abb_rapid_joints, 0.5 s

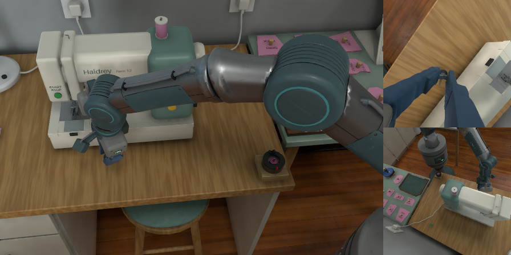R joints -8 54 68 -11 45 138, 779 74 70, 24 -10 -97, 81 -52 26, 17. Torso joints 90. Camera 361 474 833, 27 -58 -77, -88 -47 4
MoveAbsJ [-8.2,54.5,67.7,-10.9,44.9,137.6], vmax, fine, tool0;
g_MoveTo 16.6;
Set_torso [89.7];

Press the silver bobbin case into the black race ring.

MoveAbsJ [-1.9,36.6,100.5,-1.2,22.3,106.7], vmax, fine, tool0;
g_MoveTo 9.7;
